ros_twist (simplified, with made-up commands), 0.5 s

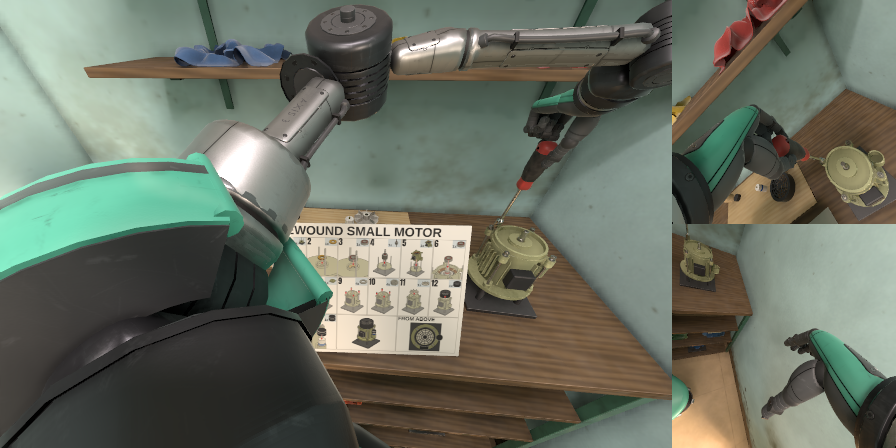R 259 -376 481, 0 0 -100, 99 14 0, 96, tips 15 -12 123, 21 106 124, 4 106 125, -13 107 122, -28 104 102. L 620 222 395, 13 11 -99, -75 -64 -17, 14, tips 15 -26 124, 16 -66 125, 7 -45 63, -10 -43 56, -22 -42 51. Base. Head 57 39. Camera 50 72 585, 42 65 -63, 84 -55 -1

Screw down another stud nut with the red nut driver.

right_twist: {linear: {x: 0.000, y: 0.000, z: 0.000}, angular: {x: 0.00, y: 0.00, z: 0.00}}
right_gripper: {position: 0.096}
right_thumb: {thumb_x: 0.000, thumb_y: 0.000, thumb_z: 0.000}
right_index: {index_x: 0.000, index_y: 0.000, index_z: 0.000}
right_middle: {middle_x: 0.000, middle_y: 0.000, middle_z: 0.000}
right_ring: {ring_x: 0.000, ring_y: 0.000, ring_z: 0.000}
right_little: {little_x: 0.000, little_y: 0.000, little_z: 0.000}
left_twist: {linear: {x: -0.001, y: 0.001, z: 0.002}, angular: {x: -0.12, y: -0.21, z: 1.33}}
left_gripper: {position: 0.000}
left_thumb: {thumb_x: 0.003, thumb_y: -0.002, thumb_z: -0.002}
left_index: {index_x: 0.000, index_y: 0.000, index_z: 0.000}
left_middle: {middle_x: 0.000, middle_y: 0.000, middle_z: 0.000}
left_ring: {ring_x: 0.000, ring_y: 0.000, ring_z: 0.000}
left_little: {little_x: 0.000, little_y: 0.000, little_z: 0.000}
cmd_vel: {linear: {x: 0.000, y: 0.000}, angular: {z: 0.000}}
head: {pan: 0.00, tilt: 0.00}
